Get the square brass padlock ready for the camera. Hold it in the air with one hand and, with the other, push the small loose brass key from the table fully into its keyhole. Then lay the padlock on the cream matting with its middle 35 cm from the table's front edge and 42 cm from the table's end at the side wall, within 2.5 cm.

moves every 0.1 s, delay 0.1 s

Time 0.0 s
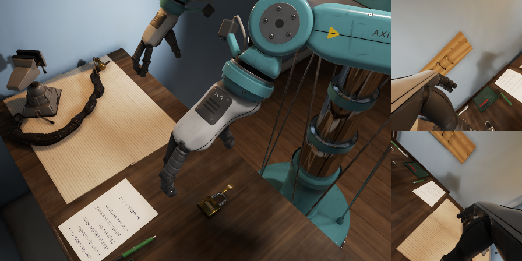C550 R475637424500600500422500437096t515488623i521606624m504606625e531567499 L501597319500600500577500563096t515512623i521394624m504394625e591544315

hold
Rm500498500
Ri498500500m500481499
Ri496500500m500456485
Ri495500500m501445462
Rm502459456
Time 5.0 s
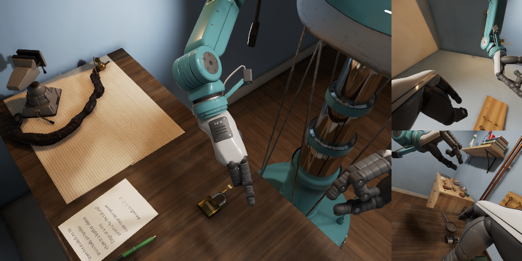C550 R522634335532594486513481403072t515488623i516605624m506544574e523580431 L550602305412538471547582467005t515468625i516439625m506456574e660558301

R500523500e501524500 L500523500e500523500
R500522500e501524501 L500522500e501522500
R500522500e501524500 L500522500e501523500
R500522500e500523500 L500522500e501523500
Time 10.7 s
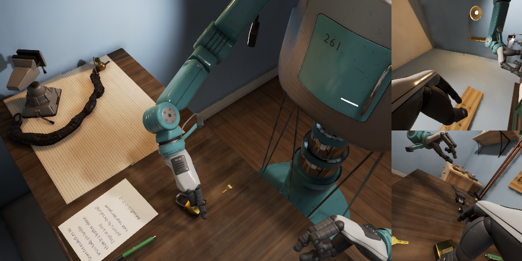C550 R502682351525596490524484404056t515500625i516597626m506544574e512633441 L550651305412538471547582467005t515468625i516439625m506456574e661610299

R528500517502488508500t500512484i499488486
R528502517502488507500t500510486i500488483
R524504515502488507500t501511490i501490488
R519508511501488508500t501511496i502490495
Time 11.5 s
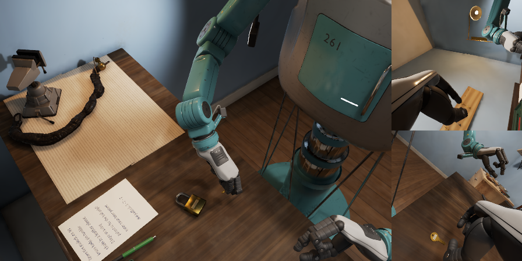C550 R518687361504600499558497418014t517527606i517567608m506544574e514635449 L550651305412538471547582467005t515468625i516439625m506456574e661610299

R501511500i500499500
R500509500t500499499i501494498m500500499
R500507500t500498500i500498500m500500501
R500504500t500502500i499500500m500500501
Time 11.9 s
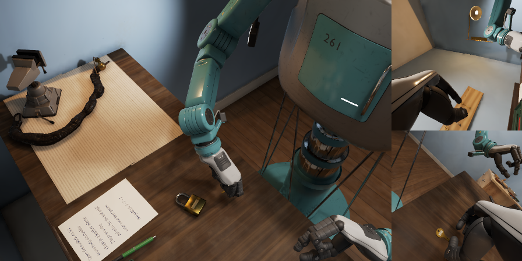C550 R519692362500600500563500422008t518530606i518563607m506544574e514635448 L550651305412538471547582467005t515468625i516439625m506456574e661610299

Rt501508497i501495498m500500499
Rt500501500i500500501m500501500
Rt500502499i500498499m500500499
R500500500t499498501i499502501m500500501
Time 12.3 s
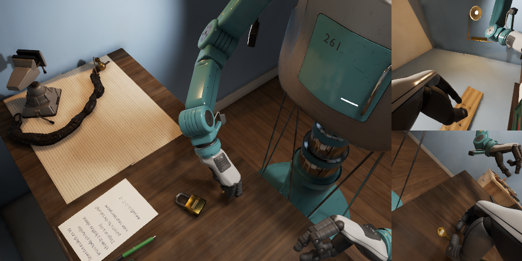C550 R519693362500600500563500422003t518534605i519559606m506544573e515636448 L550651305412538471547582467005t515468625i516439625m506456574e661610299

R500503500t500500501
R500505500t500499501
R501506500
R500506500
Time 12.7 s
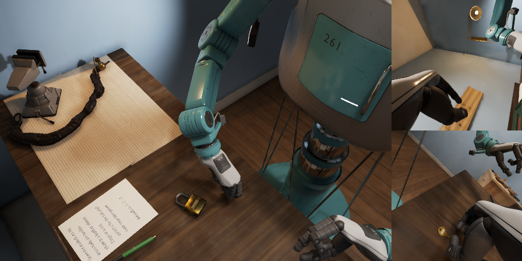C550 R519694362500600500563500422005t518533606i518561607m506544574e515636447 L550651305412538471547582467005t515468625i516439625m506456574e661610299

R500506500
R500505500
R500506500
R500506500
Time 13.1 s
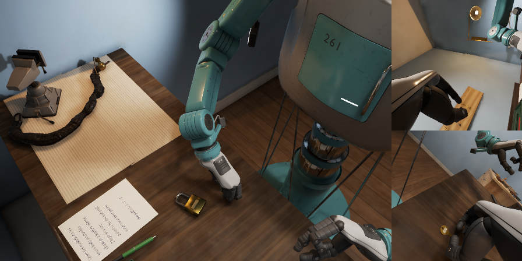C550 R519696362500600500563500422005t518532606i518561607m506544574e516636447 L550651305412538471547582467005t515468625i516439625m506456574e661610299

R500505501
R500503501
R500503500
R500503500
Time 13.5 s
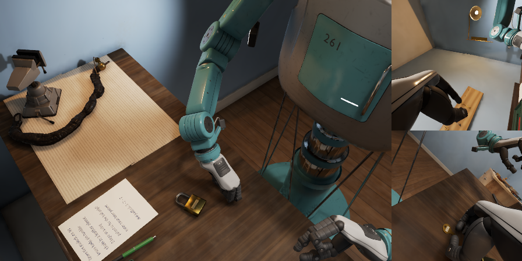C550 R519698362500600500563500422005t518532606i518561607m506544574e516636447 L550651305412538471547582467005t515468625i516439625m506456574e661610299

R500504500i500501501
R500500500
hold
hold
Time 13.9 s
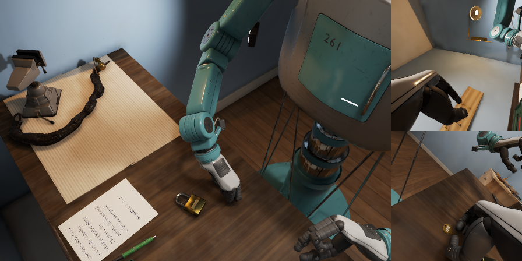C550 R519698362500600500563500422005t518532606i518561608m506544574e516637446 L550651305412538471547582467005t515468625i516439625m506456574e661610299

Ri499502501
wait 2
Rt500505500i500496500
hold
Ri501495500
Ri501495500
Rt500501500i501495500
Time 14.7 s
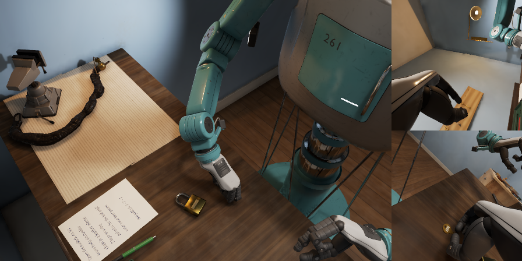C550 R519698362500600500563500422000t518536606i518558608m506544574e516637446 L550651305412538471547582467005t515468625i516439625m506456574e661610299

Rt500501500i500495500
Rt500502500i500496500
Rt500500499i500499499
Rt501503497i501497497m500500497
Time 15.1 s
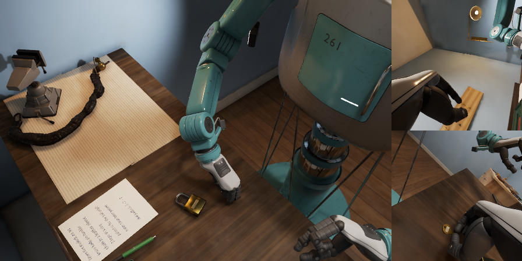C550 R519698362500600500563500422000t517537607i519553608m506544574e516636446 L550651305412538471547582467005t515468625i516439625m506456574e661610299

Rt501506496i501494496
Ri501495497m500500497
Rt501507496i501494497m500500497
Rm500500497
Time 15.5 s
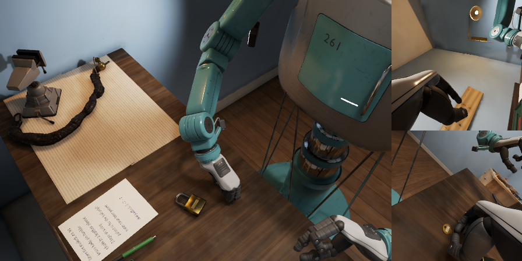C550 R519698362500600500563500422000t518536606i519553607m506544571e516637446 L550651305412538471547582467005t515468625i516439625m506456574e661610299

Rm500500497
Rm500500497
R500498500
R500495500m500500497
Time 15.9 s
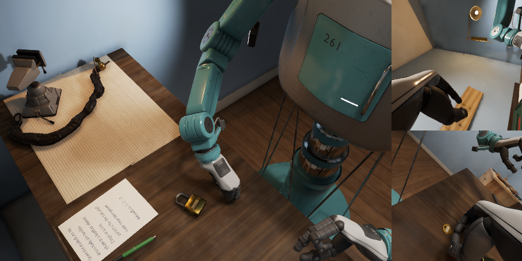C550 R519698362500600500563500422000t518536606i519553607m506544567e516637446 L550651305412538471547582467005t515468625i516439625m506456574e661610299

R499490500499501498500
R498484499498503495500m500500497
R495480498497506492500 L495500507
R492476496496508490500 L484500520
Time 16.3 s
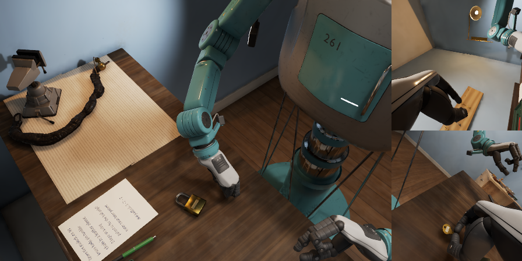C550 R518693361504600498560496420000t518536606i519553607m507544564e515636448 L550651305412538471547582467005t515468625i516439625m506456574e661610299

R488473493495509488500m500501499 L473501533
R483471490495509487500 L466501540
R479471487495509487500 L464501542
R477471484495510488500 L464501543
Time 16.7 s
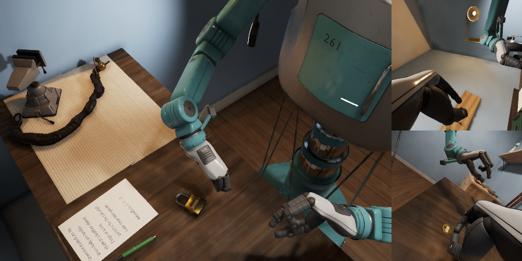C550 R513682358521597490547481414000t518536606i519553607m507545563e513635449 L538651319412538471547582467005t515468625i516439625m506456574e655619303

R475473483495510488500 L463501543
R474474482495510487500 L462501542
R473476482495509487500 L462503539
R474479482495509488500 L464503536
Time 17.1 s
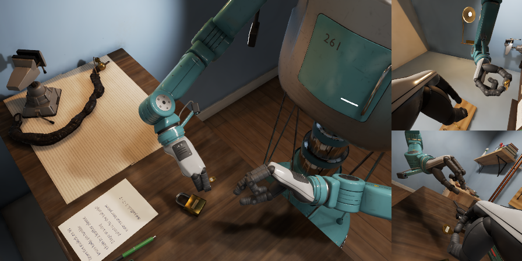C550 R503670350536591479530467410000t518536606i519553607m507545563e511632443 L522652337412538471547582467005t515468625i516439625m506456574e642633313

R477482484495509489500 L467503529
R480485486496508491500 L471505520
R485489490497506493500 L478505512
R492495495 L489502505
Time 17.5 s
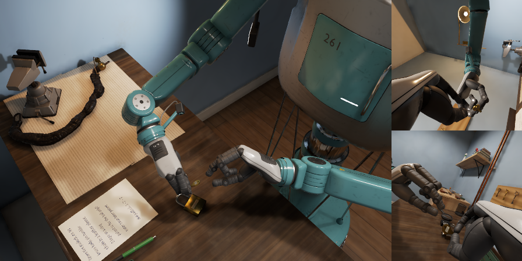C550 R494662343546583469514458410000t518536606i519553607m507545563e508629436 L508654348412538470547582467005t515468625i516439625m506456574e628640324

hold
hold
L494504500498499501500
L488507500495497501500
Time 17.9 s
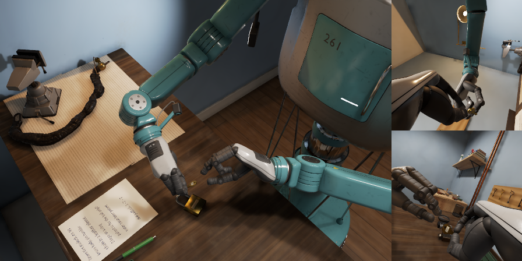C550 R493661342547582467512457410000t518536606i519553607m507545563e508628435 L507654348412538470547582467005t515468625i516439625m506456574e625640325

L486507499494496501500
L487506498494497501500
L489505497
L492503497499499500500
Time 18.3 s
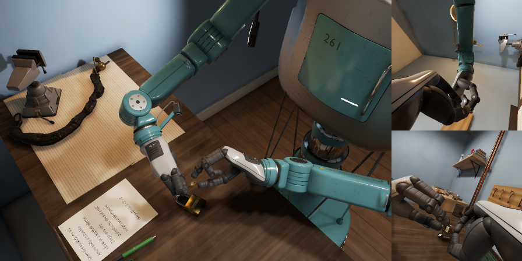C550 R493662343547582467512457410000t518536606i519553607m507545563e508628435 L501657348413534464547580462005t515468625i516439625m506456574e620640328

L495501498
hold
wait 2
Lt500494500i500504500
hold
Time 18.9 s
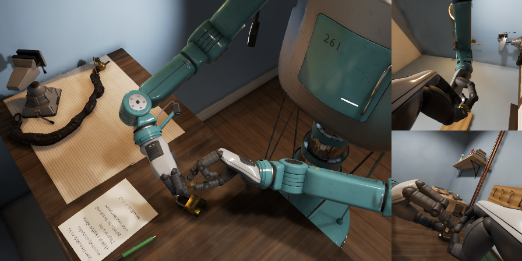C550 R493662343547582467512457410000t518536606i519553607m507545563e508628435 L499657347413534463547580462005t515468625i516439625m506456574e617640328

Lt500494500i500505500
Lt500494500i500505500
Lt500494500i500505500
Lt500500499i501505500
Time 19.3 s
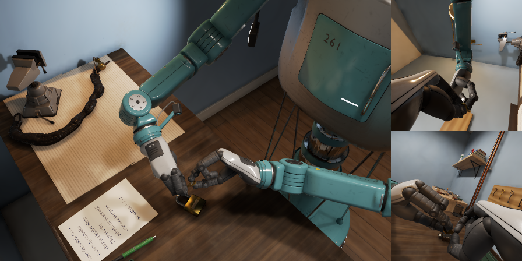C550 R493662343547582467512457410000t518536606i519553607m507545563e508628435 L499657347413534463547580462000t515461625i516444626m506456574e617640328

Lt501490496i502509496m500500499
Lt502480491i503518491m500500497
Lt503472487i504523487
Lt503474488m500500497
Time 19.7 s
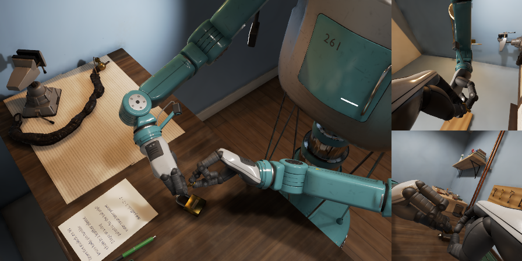C550 R493662343547582467512457410000t518536606i519553607m507545563e508628435 L499657347413534463547580462000t515459624i518447625m506456573e617640328

Lt504476489m500500497
Rt500504498i501498500 Lm500500497
Rt499500500i500500501 Lm500500497
Rt500499500i500501500
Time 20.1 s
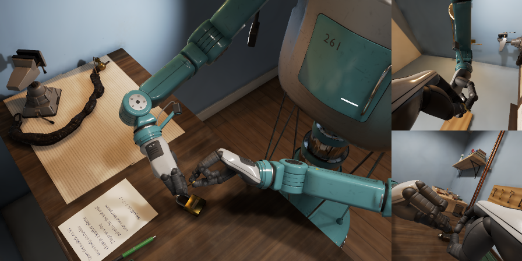C550 R493662343547582467512457410000t518536607i519552606m507545563e508628435 L499657347413534463547580462000t514457624i518448625m506456569e617640328

Rt500498500i500502500 Lt506476489m500500497
Rt500497500i499503500
Rt500496500i499504500 Lm500500497
Rt500495500i499508501m500499504
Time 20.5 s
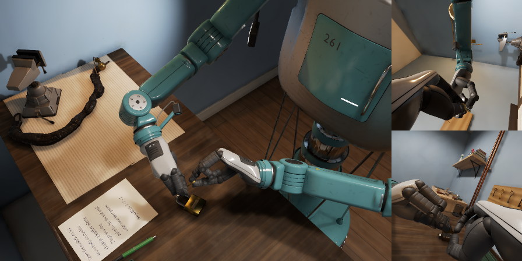C550 R493662343547582467512458410000t518534607i519554607m507545563e508628435 L499657347413534463547580462000t514457624i518448625m506456566e617640328

Rt500497500i499508501m500499506
Rm500500506 Lm500499499
Rm500500506
Rm500500506
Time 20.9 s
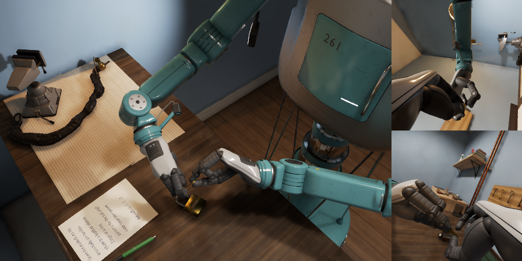C550 R493662343547582467512457410008t518530607i518563608m507544568e508628435 L499657347413534463547580462000t514457624i518448625m506456564e617640328

hold
R497500500501501500500 L502500501t507476489
R492501500502503501500 L506498502
R492504503506509502500 L511497501
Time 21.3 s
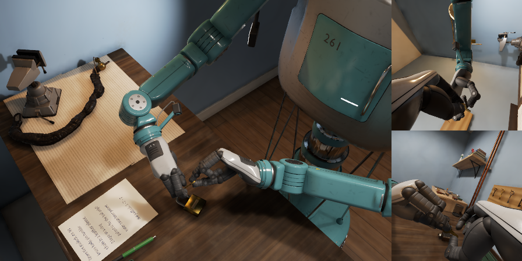C550 R493662343547582467511458410009t518530607i518563608m507544574e508628435 L500657347413534463547580462000t514457624i518448625m506455563e618640328

R498510507512516504500 L513496499
R506516511515520505500 L516496497
R513520512515521506500 L520496493
R516525512515521506500 L524496487
